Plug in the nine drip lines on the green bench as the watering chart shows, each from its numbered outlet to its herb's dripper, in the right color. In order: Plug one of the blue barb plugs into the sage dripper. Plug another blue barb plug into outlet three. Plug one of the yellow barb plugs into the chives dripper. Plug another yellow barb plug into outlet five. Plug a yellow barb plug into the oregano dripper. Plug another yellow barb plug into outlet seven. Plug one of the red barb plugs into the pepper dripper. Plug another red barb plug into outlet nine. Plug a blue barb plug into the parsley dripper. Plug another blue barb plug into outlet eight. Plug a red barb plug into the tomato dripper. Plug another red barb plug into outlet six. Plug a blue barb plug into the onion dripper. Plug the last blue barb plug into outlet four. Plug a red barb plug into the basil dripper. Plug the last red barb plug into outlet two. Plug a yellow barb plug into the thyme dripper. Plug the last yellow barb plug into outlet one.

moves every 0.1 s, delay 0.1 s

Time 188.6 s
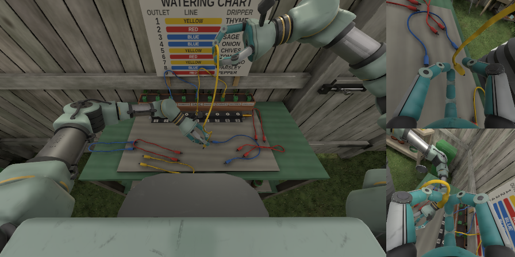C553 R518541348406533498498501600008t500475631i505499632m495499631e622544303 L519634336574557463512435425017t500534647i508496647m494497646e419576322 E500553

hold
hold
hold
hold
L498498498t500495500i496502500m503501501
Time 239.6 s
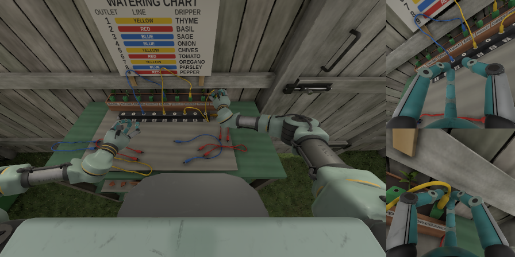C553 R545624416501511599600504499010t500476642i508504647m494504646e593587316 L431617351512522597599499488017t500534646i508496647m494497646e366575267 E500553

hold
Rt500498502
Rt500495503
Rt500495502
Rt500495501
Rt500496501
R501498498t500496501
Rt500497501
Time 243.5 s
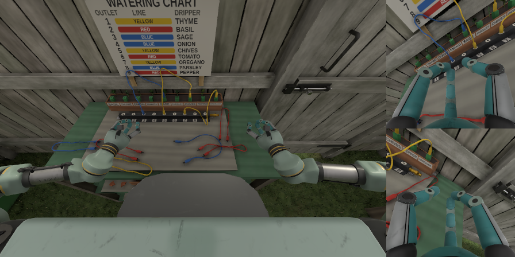C553 R580618349492522597600500509017t500466647i508504647m494504646e643572268 L431618351512522597599499488017t500534646i508496647m494497646e366576267 E500553

B501476500
B502462500
B502455500
B502457499
B501469499
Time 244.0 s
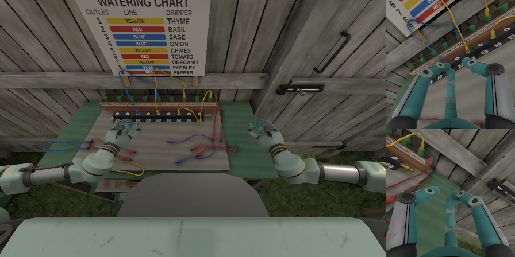C553 R582617349492522597600500508017t500466647i508504647m494504646e644572267 L432618351512522597599499488017t500534646i508496647m494497646e368576268 E500553

B500486500
hold
hold
hold
hold
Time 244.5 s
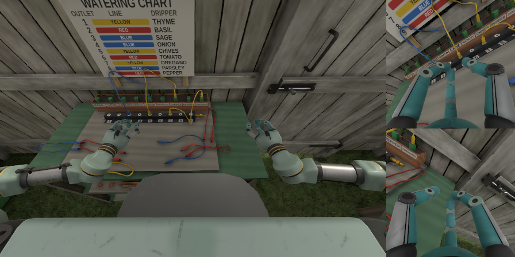C553 R579617349491522597600499509017t500466647i508504647m494504646e642573269 L429618351511522597599499489017t500534646i508496647m494497646e366575267 E500553

hold
hold
hold
hold
hold
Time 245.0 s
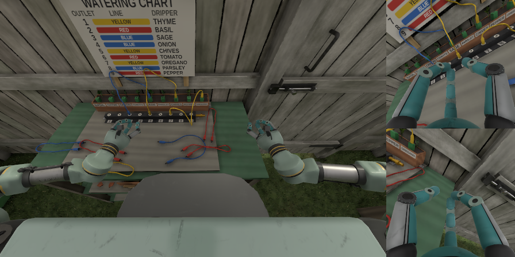C553 R580618349492522597600500509017t500466647i508504647m494504646e642572268 L430617351511522597599500488017t500534646i508496647m494497646e365576267 E500553

hold
hold
hold
Lt500501501i500499500m500499500
Lt500508503i510494504m490494504
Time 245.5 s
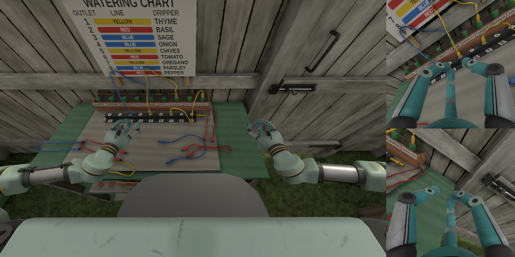C553 R580618349492522597600500509017t500466647i508504647m494504646e643572268 L431618351512522597599499488017t500534646i508496647m494497646e366576267 E500553

Lt500524505i528483507m468481508
Lt500535502i546473504m451472505
Lt500539498i547473499m453473500
Lt500525496i535480495m465480495
Lt500513496i524486493m476486493
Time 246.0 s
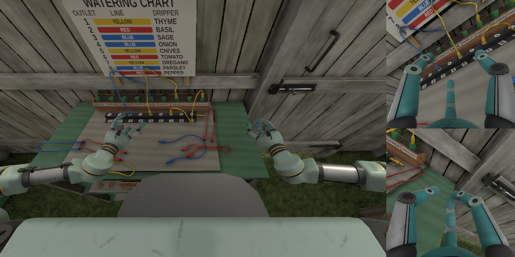C553 R580618349492522597600500509017t500466647i508504647m494504646e643572268 L431618351512522597599499488102t500568650i547473654m453473654e366576267 E500553

Lt500506498
hold
hold
Lt500493500i498501499m502501499
Lt500484504i486508504m512507504
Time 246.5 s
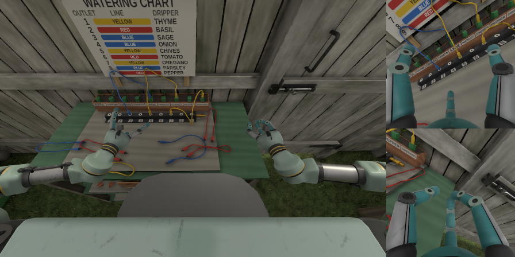C553 R580618349492522597600500509017t500466647i508504647m494504646e643572268 L431618351512522597599499488142t500583647i571459647m429459647e366576267 E500553

Lt500476506i476514506m524514506
Lt500475505i476514505m524514505
Lt500482502i476514502m524514503
Lt500489500i476514499m524514499
Lt500491498i478513498m523514497
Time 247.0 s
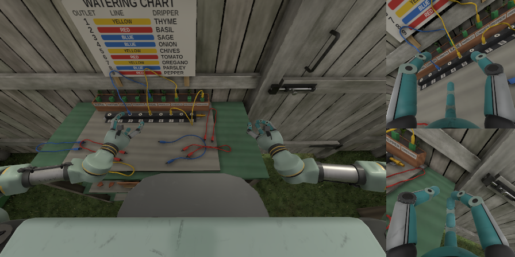C553 R580618349492522597600500509017t500466647i508504647m494504646e643572268 L431618351512522597599499488084t500552653i541476652m457475653e366576267 E500553

Lt500491498i481511498m522512497
Lt500488496i483510497m518510496
Lt500488495i483509496m517509496
Li486508496m515509495
Lt500496498m510506497
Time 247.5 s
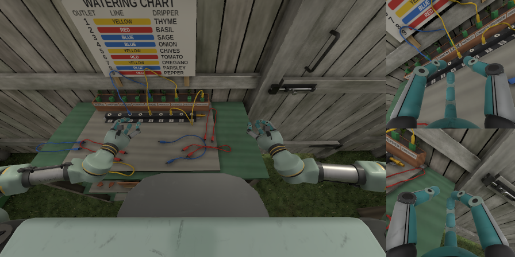C553 R580618349492522597600500509017t500466647i508504647m494504646e643572268 L431618351512522597599499488029t500536648i514492649m487492648e366576267 E500553

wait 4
L499499498
hold
hold
hold
L500499499
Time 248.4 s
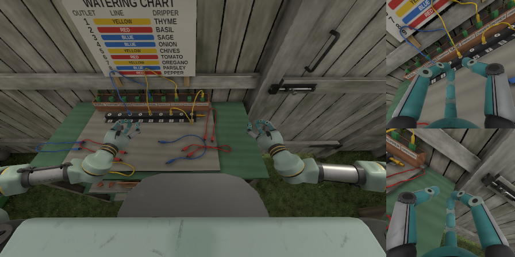C553 R580618349492522597600500509017t500466647i508504647m494504646e643572268 L430618351512522597599499488018t500534647i508496647m494497646e366575267 E500553

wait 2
L505500499496502493500
L511501499491505485500
L519502499486510476500
L525504499482514470500
L530505499480519468500
L532505499480522468500
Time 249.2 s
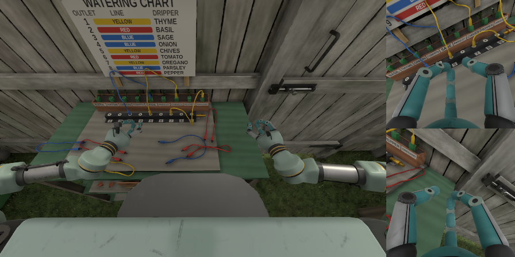C553 R580618349492522597600500509017t500466647i508504647m494504646e643572268 L435619351524530592596479482018t500534647i508496647m494497646e365573266 E500553

L532505499483525472500
L531505499486527477500
L528506499489527483500
L525506499491526489500
L523507499493525493500
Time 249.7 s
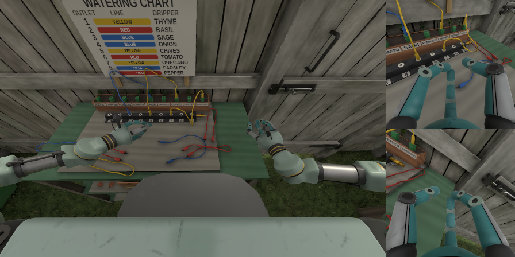C553 R580618349492522597600500509017t500466647i508504647m494504646e643572268 L449621351562533572573442464017t500534647i508496647m494497646e365573266 E500553

L523507499495526496500
L527506500497531498500
L532505500499536500500
L538505502500540503500
L543505502500543506500
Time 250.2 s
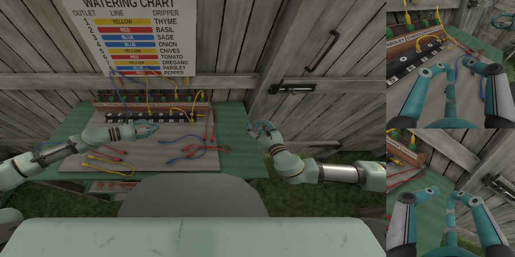C553 R580617349492522597600500509017t500466647i508504647m494504646e643572268 L459624351585533542553436444017t500534647i508496647m494497646e370585270 E500553

L550505502499545511500
L556506502496543515500
L562506500489533519500
L565507497482519522500
L560507493481505526500
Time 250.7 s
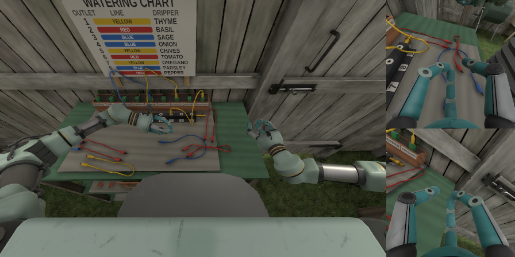C553 R580618349492522597600500509017t500466647i508504647m494504646e643572267 L478628350589544492524438425017t500534647i508496647m494497646e388587297 E500553

L550506490484496530500
L538505488492496535500e537459543
L527503488499500540500e541448544
L518502489505506543500
L511502491508510545500
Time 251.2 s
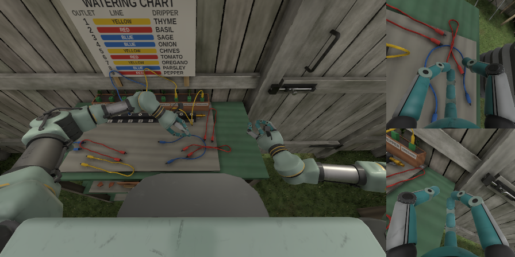C553 R580618349492522597600500509017t500466647i508504647m494504646e642572267 L496632346565573478546439436017t500534647i508496647m494497646e404576315 E500553

L505502491509513545500
L502501492509514545500
L500501493509514541500
L498501494508512536500
L494505494506508525500
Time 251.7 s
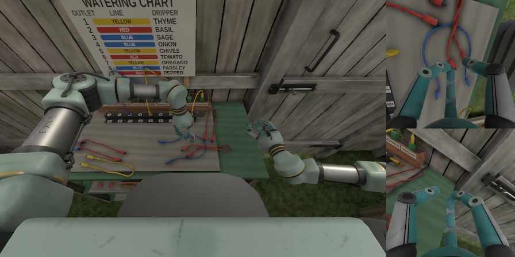C553 R580618349492522597600500509017t500466647i508504647m494504646e642572267 L498634343511598482559479422017t500534647i508496647m494497646e428555329 E500553

L491510494
L490511494501502506500
L491510495
hold
hold
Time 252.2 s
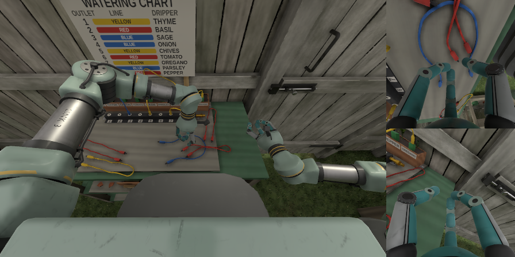C553 R580618349492522597600500509017t500466647i508504647m494504646e642572267 L495637341489598487556495418017t500534647i508496647m494497646e439551331 E500553

hold
hold
L499499499
hold
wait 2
L498499499
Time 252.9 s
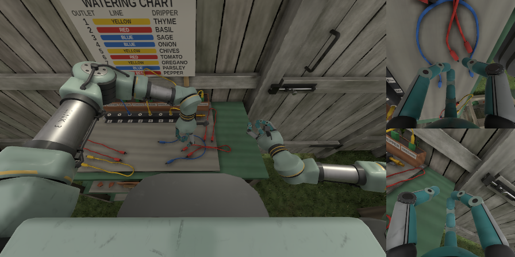C553 R580618349492522597600500509017t500466647i508504647m494504646e642572267 L494638341488598486556495417017t500534647i508496647m494497646e439551331 E500553

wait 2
L496512497500498500500
L495523496501497500500
L495530496
L496528497
L498521498
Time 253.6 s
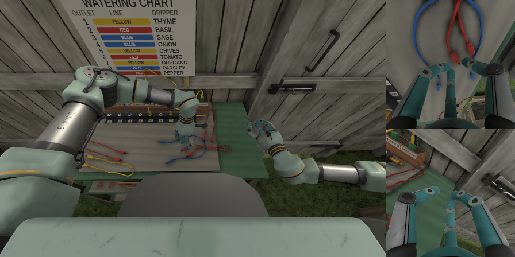C553 R580618349492522597600500509017t500466647i508504647m494504646e642572267 L493643341489598487558496419017t500534647i508496647m494497646e438555331 E500553

L498515499
L496509503
L493505506
L493504506
L495505504
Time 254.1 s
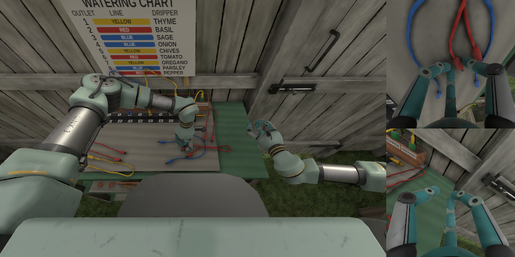C553 R580618349492522597600500509017t500466647i508504647m494504646e642572267 L492650341489598487558496419017t500534647i508496647m494497646e438559331 E500553

L497505502
L499504500
Lt500499500
Li499499501
Lt500500501i499498501
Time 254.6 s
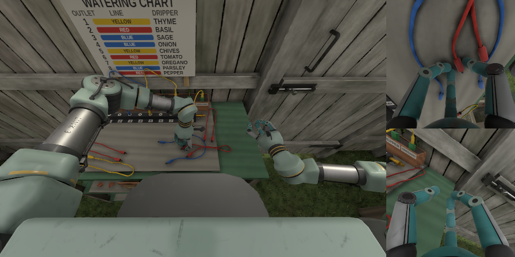C553 R580618349492522597600500509017t500466647i508504647m494504646e642572267 L491651343489599487558496419017t500534647i507497646m493497646e438560331 E500553

Lt500501500i500498502
Li500497502
Li501496503
Li502496503
L498500498i504495502
L498499498i505495502
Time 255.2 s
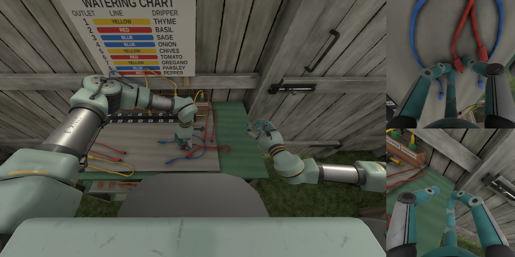C553 R580618349492522597600500509017t500466647i508504647m494504646e642572267 L491651343489599487558496419017t500534647i506496647m492497646e438560331 E500553

L500499499i506494501
L502499501i506495501
L502501502
L502502501i504498501
Li502501502
Li501504503
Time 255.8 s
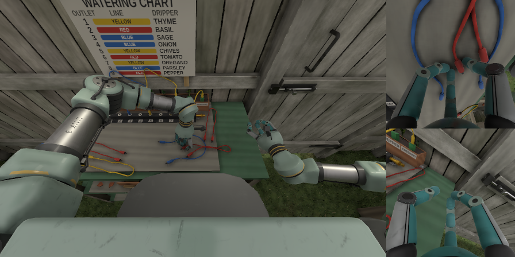C553 R580618349492522597600500509017t500466647i508504647m494504646e642572267 L492651343489598487558496419018t500534647i508493645m494497646e439560331 E500553

Li498507501
Li498509501
Li500509500
Li502506501
L499502497t500506496i500499493m504501490
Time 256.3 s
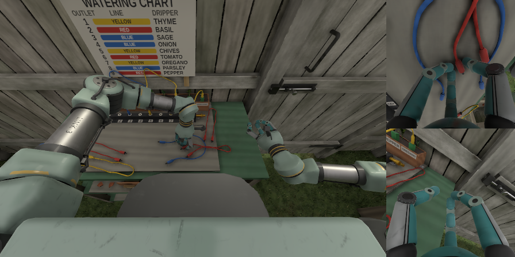C553 R580618349492522597600500509017t500466647i508504647m494504646e642572267 L492651344489599487558496419016t500534647i505502646m492497646e439560331 E500553

L499504498t500504494i499495486m504501486
L499506498
L499507499t500499495
L499507499t500496494i498496497
L499506499
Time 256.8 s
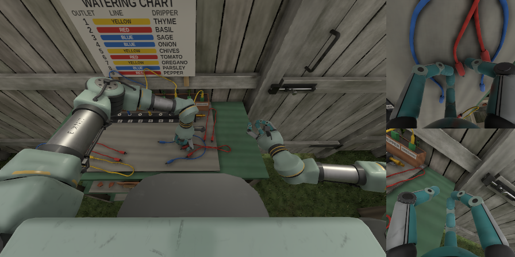C553 R580618349492522597600500509017t500466647i508504647m494504646e642572267 L492653343489598487558496419018t500538639i506500633m494496634e440562331 E500553

Lt500496495
L499503499t500495496
Lt500494497i498499499m502502498
Lt500495499m503502499
hold
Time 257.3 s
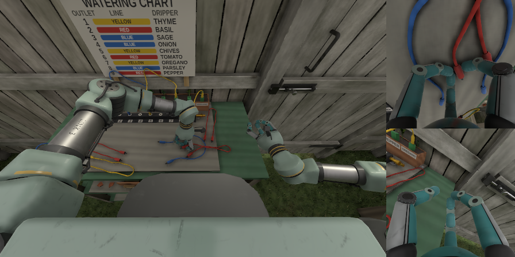C553 R580618349492522597600500509017t500466647i508504647m494504646e642572267 L492655343489598487558496419013t500530633i506500633m494497634e440563330 E500553

Lt500499500i498498500
L499500499
hold
Lt500501501i493501496m507504495
Lt500492497i484506487m516509486
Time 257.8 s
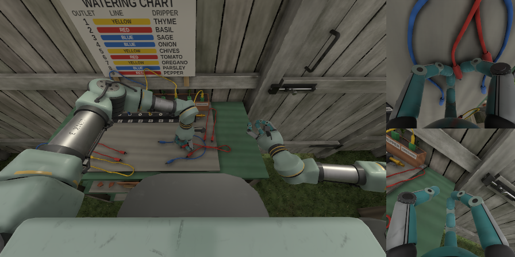C553 R580618349492522597600500509017t500466647i508504647m494504646e642572267 L492655343489599487558496419012t500528633i506500633m494497634e440563331 E500553

Lt500484491i477510476m524513474
Lt500483490i475510473m525513472
Lt500486492i477509476m523511476
Lt500491496i480507482m519509482
Lt500493497i481506483m518509483
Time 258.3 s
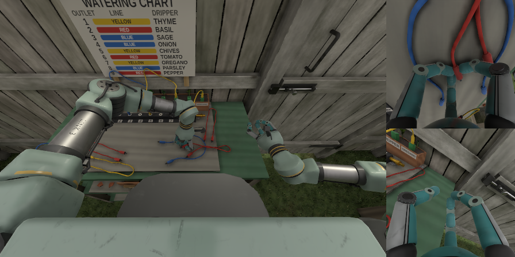C553 R580618349492522597600500509017t500466647i508504647m494504646e642572267 L492655343489599487558496419007t500525631i505502632m496499632e440563330 E500553

hold
Lt500492496
L500497498
L503488493499503497500
L507476486498506494500
L511460479496509488500
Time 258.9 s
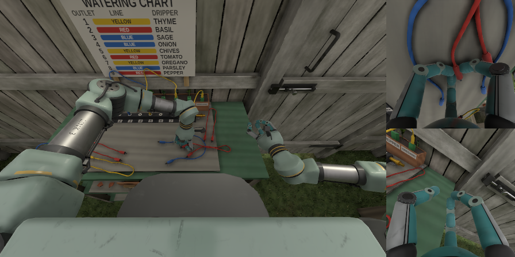C553 R580618349492522597600500509017t500466647i508504647m494504646e642572267 L492655343489599487558496419008t500526631i505502632m495499632e440563330 E500553

L513447474495511482500
L511438474494511475500t500489495i479507480m520510480
L509432476494510469500t500487494i477508478m522511477
L504429480494508464500t500486492i475509474m524512474
L500428484495506460500t500486492
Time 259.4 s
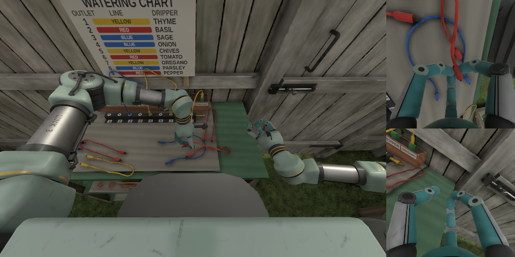C553 R580618349492522597600500509017t500466647i508504647m494504646e642572267 L497636335510598481544478413008t500525631i505502632m495499632e427555329 E500553

L495428489497504457500
L491428493500502455500
L487427498504501455500
L484428501507499455500
L481429504510498456500
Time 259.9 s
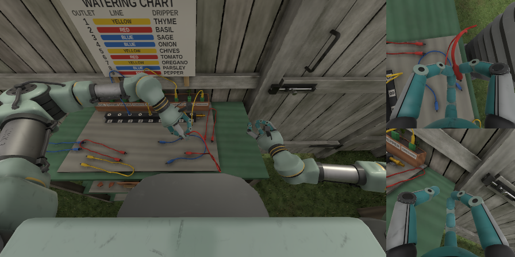C553 R580618349492522597600500509017t500466647i508504647m494504646e642572267 L498609330558578476520458412007t500525631i505502632m496499632e399559316 E500553

L479430506513497458500
L478431509516497461500
L479431510518496464500
L480431510519496467500
L483432509519496471500
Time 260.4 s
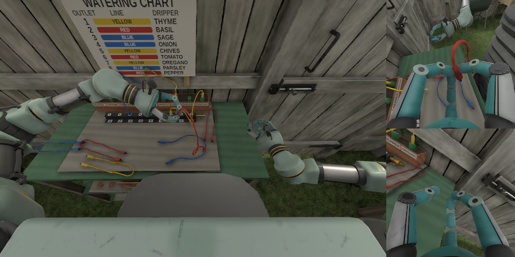C553 R580618349492522597600500509017t500466647i508504647m494504646e643572267 L492581333591540488502467406007t500525631i505502632m496499632e382568300 E500553

L487439507514497479500
L491449504509498487500
L495460502
L498468500
L499473499t500488493i477509476m522511476e500486505
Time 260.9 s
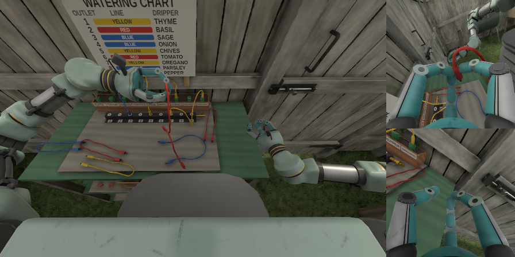C553 R580618349492522597600500509017t500466647i508504647m494504646e643572267 L488559336599516496499484401007t500525631i505502632m496499632e379570295 E500553

L500476498t500492496i480506482m519509482
L499479499i481506483m518509483
L500481499
L500482499
L500482498t500492496
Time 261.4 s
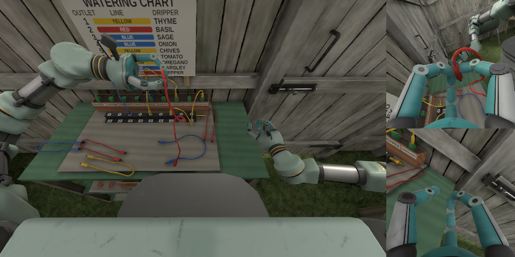C553 R580617349492522597600500509017t500466647i508504647m494504646e642572267 L487550337599515496499484401008t500526631i505502632m496499632e379565296 E500553

L500482498
L500482498
L500483498
L499483499
L499485499
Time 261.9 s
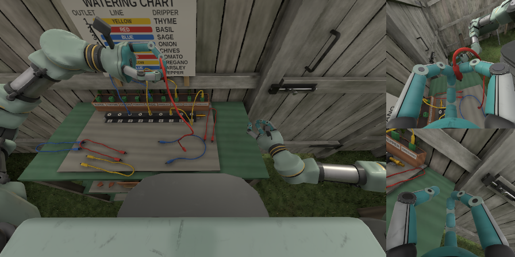C553 R580617349492522597600500509017t500466647i508504647m494504646e642572267 L488543336599515496499484401008t500526631i505502632m496500632e379562298 E500553

L499487499
L500491499
hold
L500497498
hold
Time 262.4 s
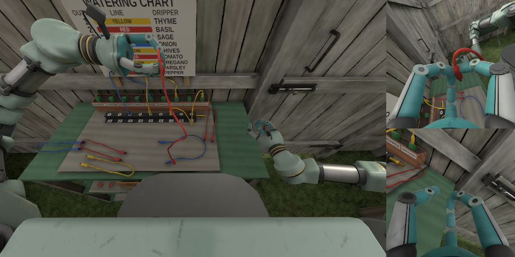C553 R580617349492522597600500509017t500466647i508504647m494504646e642572267 L487539337599515496499484401008t500526631i505502632m496500632e380560299 E500553

hold
hold
hold
L500499498
hold
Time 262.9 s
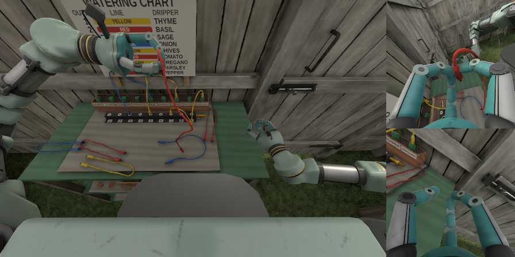C553 R580617349492522597600500509017t500466647i508504647m494504646e642572267 L488539336599515496499484401008t500526631i505502632m496500632e380560299 E500553

hold
hold
hold
L500498499
hold
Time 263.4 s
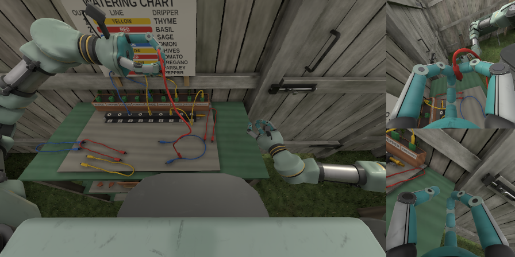C553 R580617349492522597600500509017t500466647i508504647m494504646e642572267 L488539336599515496499484401008t500526631i505502632m496500632e380560299 E500553

hold
hold
L500499498
hold
hold
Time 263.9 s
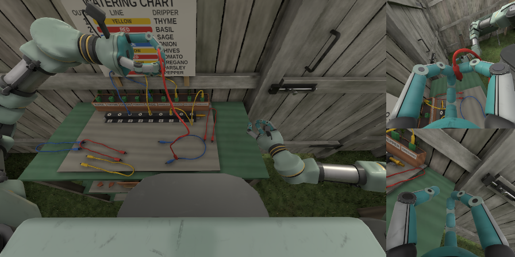C553 R580617349492522597600500509017t500466647i508504647m494504646e642572267 L488539336599515496499484401008t500526631i505502632m496500632e380560299 E500553

hold
hold
hold
hold
hold
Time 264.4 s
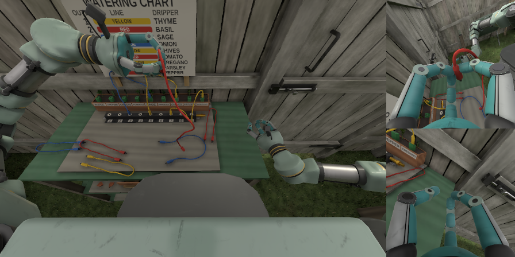C553 R580617349492522597600500509017t500466647i508504647m494504646e642572267 L488539336599515496499484401008t500526631i505502632m496500632e380560299 E500553

hold
hold
hold
hold
hold
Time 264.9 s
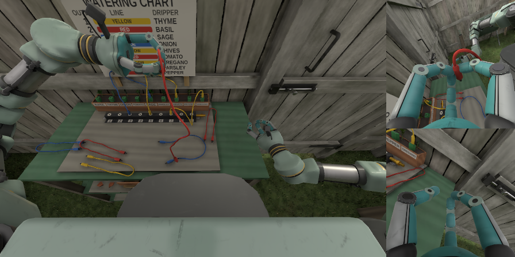C553 R580617349492522597600500509017t500466647i508504647m494504646e642572267 L488539336599515496499484401008t500526631i505502632m496500632e380560299 E500553

hold
hold
hold
hold
hold
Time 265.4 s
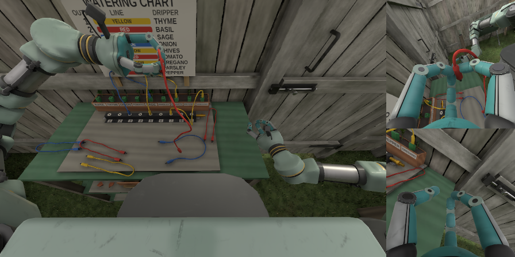C553 R580617349492522597600500509017t500466647i508504647m494504646e642572267 L488539336599515496499484401008t500526631i505502632m496500632e380560299 E500553

hold
hold
hold
hold
hold
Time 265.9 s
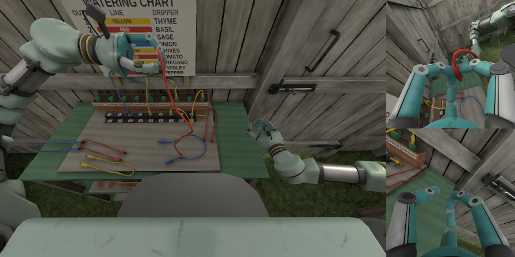C553 R580617349492522597600500509017t500466647i508504647m494504646e642572267 L488539336599515496499484401008t500526631i505502632m496500632e380560299 E500553

hold
hold
hold
hold
hold
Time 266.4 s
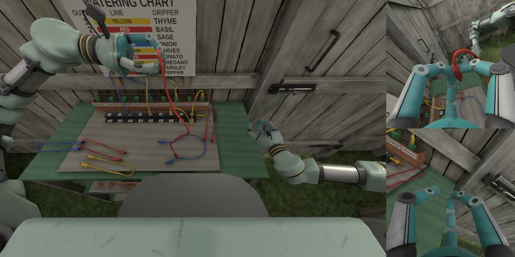C553 R580617349492522597600500509017t500466647i508504647m494504646e642572267 L488539336599515496499484401008t500526631i505502632m496500632e380560299 E500553

hold
hold
hold
hold
hold
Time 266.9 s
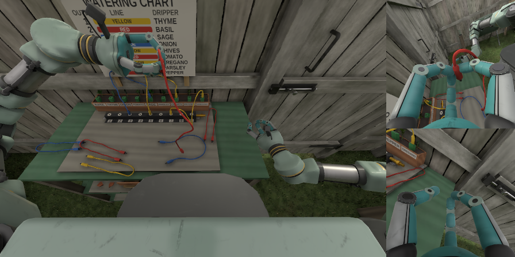C553 R580617349492522597600500509017t500466647i508504647m494504646e642572267 L488539336599515496499484401008t500526631i505502632m496500632e380560299 E500553

hold
hold
hold
hold
hold
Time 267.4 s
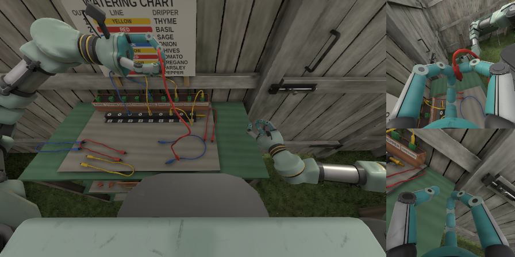C553 R580617349492522597600500509017t500466647i508504647m494504646e642572267 L488539336599515496499484401008t500526631i505502632m496500632e380560299 E500553

hold
hold
hold
hold
hold
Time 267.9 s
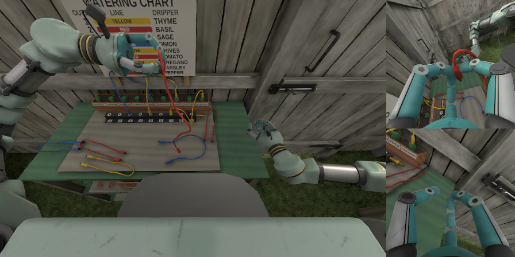C553 R580617349492522597600500509017t500466647i508504647m494504646e642572267 L488539336599515496499484401008t500526631i505502632m496500632e380560299 E500553

hold
hold
hold
hold
hold
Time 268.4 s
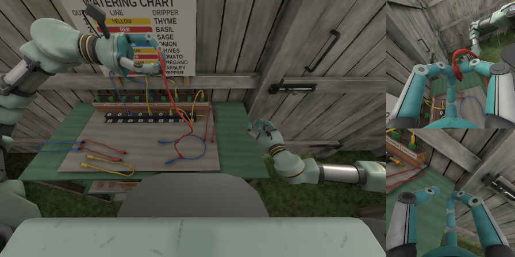C553 R580617349492522597600500509017t500466647i508504647m494504646e642572267 L488539336599515496499484401008t500526631i505502632m496500632e380560299 E500553

hold
hold
hold
hold
hold
